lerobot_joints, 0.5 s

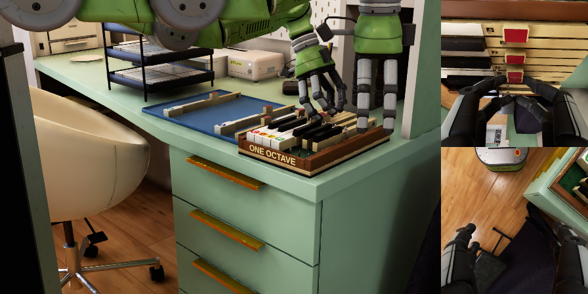R joints -32 28 45 34 129 136 70, 553 94 176, 0 0 -100, 0 100 0, 126, tips 18 -74 147, 18 74 147, -18 74 147, -18 -74 147. L joints 42 -9 59 50 64 -113 -128, 498 417 78, 37 -27 -89, 59 81 0, 28, tips 18 22 146, 18 -22 146, -18 -11 143, -18 11 143. Torso joints 680. Base. Camera 472 -701 407, -19 92 -35, 98 19 -3
{"right_j1.pos": -31.6, "right_j2.pos": 28.4, "right_j3.pos": 44.7, "right_j4.pos": 33.9, "right_j5.pos": 128.6, "right_j6.pos": 136.4, "right_j7.pos": 70.3, "right_grip.pos": 100, "right_thumb_x.pos": 18.4, "right_thumb_y.pos": -73.8, "right_thumb_z.pos": 146.7, "right_index_x.pos": 18.4, "right_index_y.pos": 73.6, "right_index_z.pos": 146.7, "right_middle_x.pos": -18.4, "right_middle_y.pos": 73.6, "right_middle_z.pos": 146.7, "right_ring_x.pos": -18.4, "right_ring_y.pos": -73.6, "right_ring_z.pos": 146.7, "left_j1.pos": 41.8, "left_j2.pos": -9.4, "left_j3.pos": 59.1, "left_j4.pos": 49.5, "left_j5.pos": 64.2, "left_j6.pos": -113.1, "left_j7.pos": -127.9, "left_grip.pos": 22, "left_thumb_x.pos": 18.2, "left_thumb_y.pos": 22.2, "left_thumb_z.pos": 145.7, "left_index_x.pos": 18.4, "left_index_y.pos": -21.6, "left_index_z.pos": 146.0, "left_middle_x.pos": -18.4, "left_middle_y.pos": -10.9, "left_middle_z.pos": 142.6, "left_ring_x.pos": -18.4, "left_ring_y.pos": 11.3, "left_ring_z.pos": 142.6, "t1.pos": 680.2, "forward.pos": 0.0, "left.pos": 0.0, "turn_left.pos": 0.0}

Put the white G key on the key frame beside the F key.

{"right_j1.pos": -31.7, "right_j2.pos": 28.5, "right_j3.pos": 44.7, "right_j4.pos": 33.9, "right_j5.pos": 128.6, "right_j6.pos": 136.4, "right_j7.pos": 70.3, "right_grip.pos": 100, "right_thumb_x.pos": 18.4, "right_thumb_y.pos": -73.8, "right_thumb_z.pos": 146.7, "right_index_x.pos": 18.4, "right_index_y.pos": 73.6, "right_index_z.pos": 146.7, "right_middle_x.pos": -18.4, "right_middle_y.pos": 73.6, "right_middle_z.pos": 146.7, "right_ring_x.pos": -18.4, "right_ring_y.pos": -73.6, "right_ring_z.pos": 146.7, "left_j1.pos": 48.6, "left_j2.pos": -11.6, "left_j3.pos": 65.4, "left_j4.pos": 49.4, "left_j5.pos": 70.7, "left_j6.pos": -123.1, "left_j7.pos": -126.4, "left_grip.pos": 24, "left_thumb_x.pos": 18.1, "left_thumb_y.pos": 23.2, "left_thumb_z.pos": 146.4, "left_index_x.pos": 18.4, "left_index_y.pos": -22.6, "left_index_z.pos": 147.0, "left_middle_x.pos": -18.4, "left_middle_y.pos": -22.6, "left_middle_z.pos": 146.2, "left_ring_x.pos": -18.4, "left_ring_y.pos": 22.1, "left_ring_z.pos": 146.2, "t1.pos": 680.2, "forward.pos": 0.0, "left.pos": 0.2, "turn_left.pos": 0.0}
